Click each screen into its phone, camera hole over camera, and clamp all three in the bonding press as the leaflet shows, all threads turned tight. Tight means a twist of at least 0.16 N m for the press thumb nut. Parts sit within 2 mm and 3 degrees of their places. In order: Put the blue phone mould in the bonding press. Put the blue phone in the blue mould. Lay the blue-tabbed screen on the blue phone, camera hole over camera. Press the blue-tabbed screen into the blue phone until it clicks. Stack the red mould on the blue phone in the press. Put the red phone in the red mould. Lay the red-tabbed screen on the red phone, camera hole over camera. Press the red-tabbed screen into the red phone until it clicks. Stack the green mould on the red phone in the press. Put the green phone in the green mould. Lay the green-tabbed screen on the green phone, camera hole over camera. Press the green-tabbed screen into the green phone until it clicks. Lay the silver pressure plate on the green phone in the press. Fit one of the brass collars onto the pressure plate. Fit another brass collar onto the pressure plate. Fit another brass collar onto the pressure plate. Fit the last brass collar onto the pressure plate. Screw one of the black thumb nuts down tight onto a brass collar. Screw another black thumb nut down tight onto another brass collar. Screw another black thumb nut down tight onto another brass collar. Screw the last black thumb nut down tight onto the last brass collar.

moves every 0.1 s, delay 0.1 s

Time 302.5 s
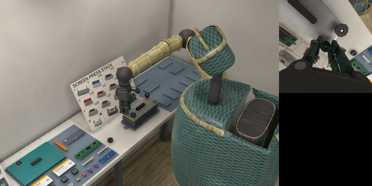C536 R484797622500600500455500411028e576725700

R500500499501550500500
R500500499501551500500
R499500498501551500500e500499501
R499500498501550500500
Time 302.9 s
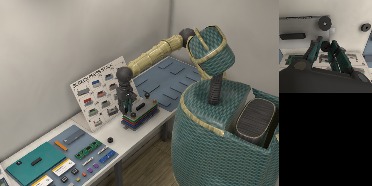C536 R484797622500600500409500458028e576725699

R499500498500550500500
R499500498500551500500e498499499
R498500498500551500500
R498500499500550500500e499501500
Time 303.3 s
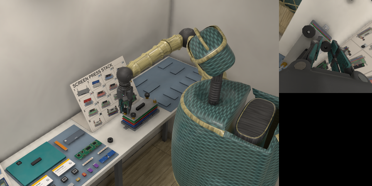C536 R484797622500600500409500541028e576724699

R498500499500550500500
R498500499500551500500
R497500499501551500500e497497499
R497500499501550500500
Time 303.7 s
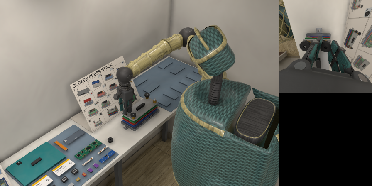C536 R484797622500600500453500588028e576724699

R497500500501550501500e501500501
R498499500501551501500
R498499500501551501500
R498499500501551501500e499498499
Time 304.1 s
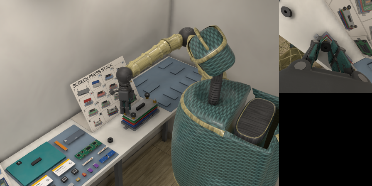C536 R484797622501600499527500596028e575723699

R498499501501550500500
R498499501501550500500e500498500
R499499501502551500500
R499499501502551500500e498497499
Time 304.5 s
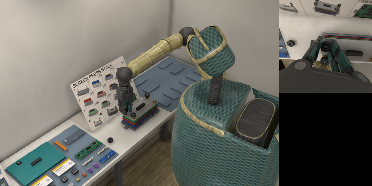C536 R484797622500600499590500543028e576722699

R499499501502550500500
R499499502501543500500
R500499501501533500510e500499500
R500499501501511500509
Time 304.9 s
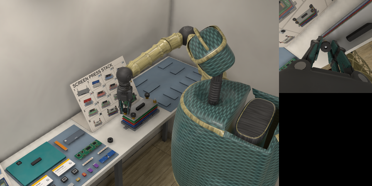C536 R484797622500600499599500486028e575721699

R500500501501486500500
R500500500500467500500
R499500499500455500500e499503500
R499500499500450500500
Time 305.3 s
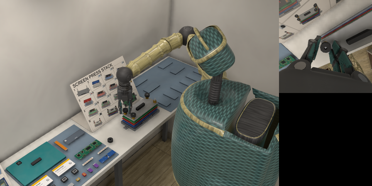C536 R484797622500600500599500512037e575721699

R500500500500449499500e500503501
R500499500500450500500
R500500499500450500500
R500500499500449500500e499504500
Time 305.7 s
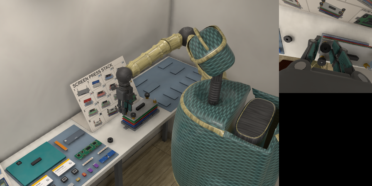C536 R484797622500600500563500577037e575722699

R500500499499450500500
R500500500499450500500
R500500500500450500500e500502500
R500500499500449500500
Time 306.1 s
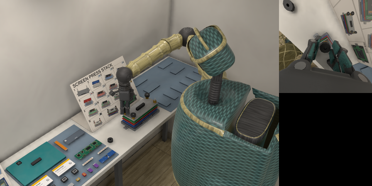C536 R484797622500600500492500600037e575723699

R500500499500449499500e500502501
R500499500500450500500
R500500500500450500500e501504501
R500500500500450500500
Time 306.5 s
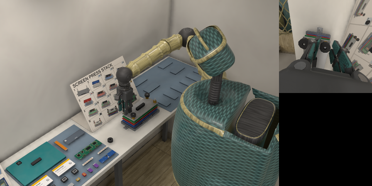C536 R484797622500600500426500567037e575724699

R500500500500450499500
R500499499500450499500e500503501
R500499499499449500500
R500500500499449500500
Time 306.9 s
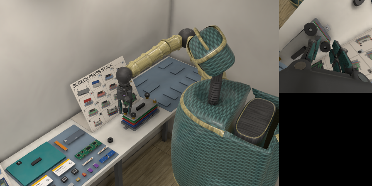C536 R484797622500600500400500497037e575725699

R500500500500450500500e500500500
R499500499500450500500
R499500499500450500500e499503500
R500500500500450500500
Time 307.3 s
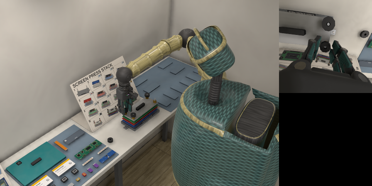C536 R484797622500600500436500423037e575726699

R501500500500449500500e500504500
R500500499500449500500
R500500499500455499500
R500499500500464499480
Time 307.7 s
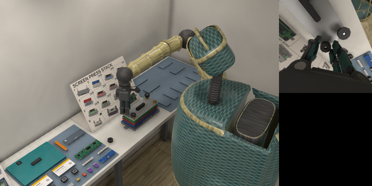C536 R484797622500600500505500400037e575726700

R500499500500477500500e502503501
hold
R499500500500498500500
hold
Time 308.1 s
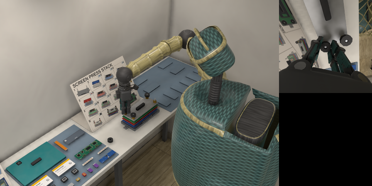C536 R484797622500600500525500403027e575727700

hold
R500500500500513500500
R500500500500527500500
R500500500500538500500
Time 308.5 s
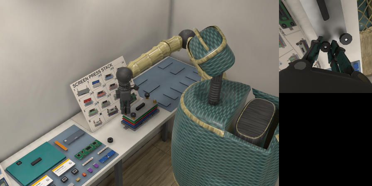C536 R484797622500600500513500401027e575727700

R499500500500546500500e500499500
R499500500500550500500
R500500500501551500500e501500501
R500500500501551500500
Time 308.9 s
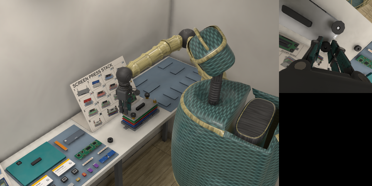C536 R484797622500600500447500415027e575726699

R499500500501550500500
R499500499501550500500e499499500
R499500499501551500500
R499500499501550500500e499499500
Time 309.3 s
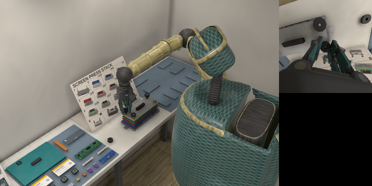C536 R484797622500600500401500485027e576725699

R499500499501550500500
R499500499501551500500e499499500
R499500499501551500500
R499500499500550500500
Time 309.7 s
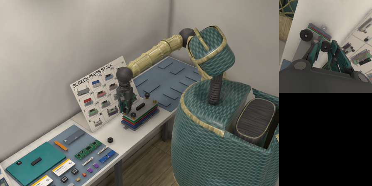C536 R484797622500600500418500558027e575724699

R499500499500550500500e500499500
R498500499501551500500
R498500499501551500500e500499501
R498500499501550501500
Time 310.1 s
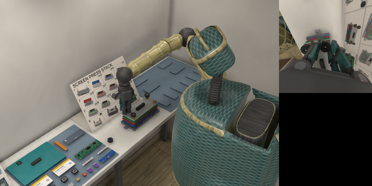C536 R484797622501600500471500596027e575724699

R498500500501550501500
R498500500501550500500e499499500
R498499500501551500500
R498499500501551500500
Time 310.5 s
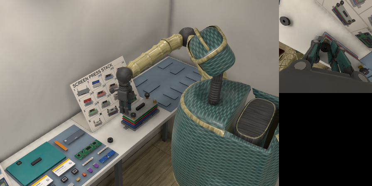C536 R484797622501600499545500590027e575723699

R498499500502551500500e499497500
R498499500502550500500
R498499500501550500500
R498499500501550500500e498498499
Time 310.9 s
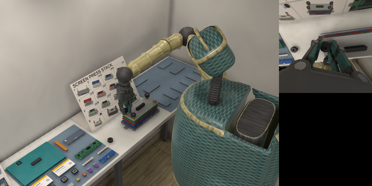C536 R484797622500600499594500534027e576722699

R499499500501544500500
R499499500501533500510
R499500500501510500500
R499500500501486500500
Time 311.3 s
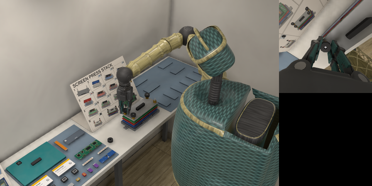C536 R484797622500600500598500480036e575721699

R500500500500467499500e498504500
R500500500500455499500
R500500500500450500500
R500499499500450500500e501502501
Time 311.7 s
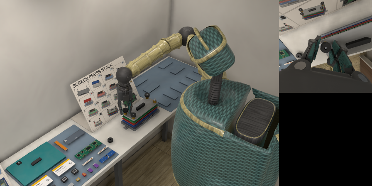C536 R484798622500600500595500531037e575722699

R500499499500450500500
R500500500499449500500
R500500500499449500500e500504500
R500500499500450500500
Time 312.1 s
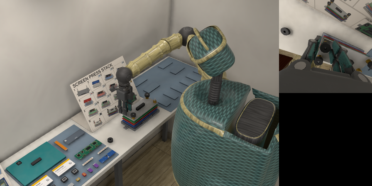C536 R484797622500600500539500592037e575723699

R500500499500450500500
R500500500500450500500e500504500
R500500500499450500500
R500500500499450500500
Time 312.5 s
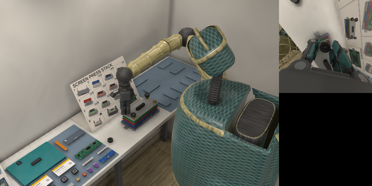C536 R484797622500600500474500597037e575723699

R499499500500449500500e498502499
R500500499500449500500
R500500499500450500500
R500499500500450500500e501502501
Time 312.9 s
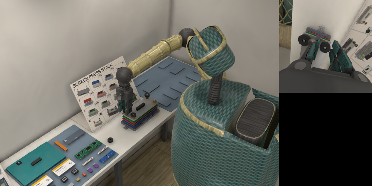C536 R484797622500600500410500544037e575724699

R500500499500450499500
R500500500500450499500e499502500
R499500500499449500500
R500500500499449500500e502503501
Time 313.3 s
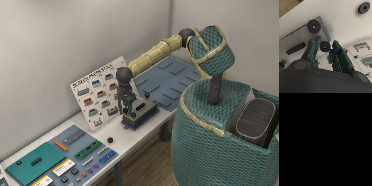C536 R484798622500600500405500469037e575725699

R500500499500450500500
R500500499500450500500e499504500
R500500499500450500500
R500500500500450500500
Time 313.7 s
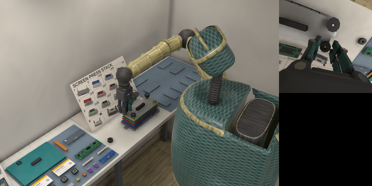C536 R484797622500600500444500417037e575726699

R500499500500449500500e500501500
R500500499500455500500
R500500499500464500480
R500499500500477500500
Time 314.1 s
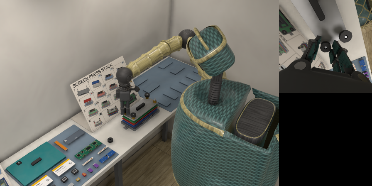C536 R484798622500600500511500401037e575727700

R500500499500490499500
R500500500
hold
hold
R500500500500513500500e500504500
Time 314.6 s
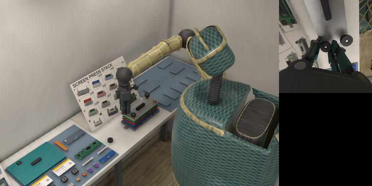C536 R484797622500600500525500403028e575726699

R500500500500526500500
R500500500500538500500
R500500499500546500500e500499500
R500500499500550500500
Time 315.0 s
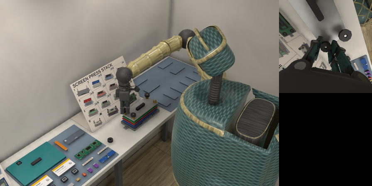C536 R484797622500600500482500402028e575726700

R500500499501551500500e501499501
R500500499501551500500
R499500499501550500500
R499500499501550500500e499499500
